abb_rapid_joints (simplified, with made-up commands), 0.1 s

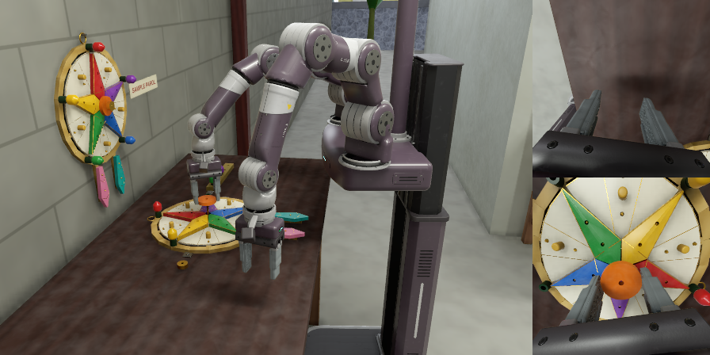R joints -28 52 20 63 0 45 96, 505 51 90, 0 0 -100, 93 37 0, 55. L joints 43 22 41 95 0 22 -155, 317 432 94, 0 0 -100, 93 -36 0, 58. Torso joints 784. Base. Camera 254 1251 642, 5 -93 -37, -100 -5 -2
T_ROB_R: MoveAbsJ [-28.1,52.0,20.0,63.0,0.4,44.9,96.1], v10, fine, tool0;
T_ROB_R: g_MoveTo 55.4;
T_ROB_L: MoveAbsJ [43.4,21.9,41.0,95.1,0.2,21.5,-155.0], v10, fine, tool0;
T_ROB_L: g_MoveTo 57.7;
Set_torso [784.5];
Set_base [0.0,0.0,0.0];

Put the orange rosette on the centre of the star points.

T_ROB_R: MoveAbsJ [-28.0,53.1,20.4,62.6,0.4,43.7,96.0], v80, fine, tool0;
T_ROB_R: g_MoveTo 49.5;
Set_base [0.1,0.0,0.0];
